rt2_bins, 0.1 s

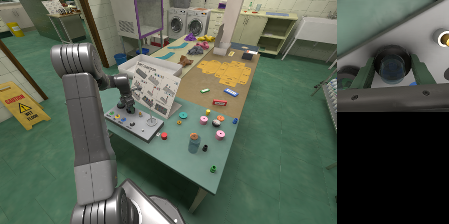R 488 -427 61, 0 0 -100, -96 30 0, 57. Base. Head -52 45. Camera -118 -67 696, 43 -56 -71, -79 -62 0

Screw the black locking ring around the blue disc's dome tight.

0 128 128 128 128 128 86 146 128 128 128 128 128
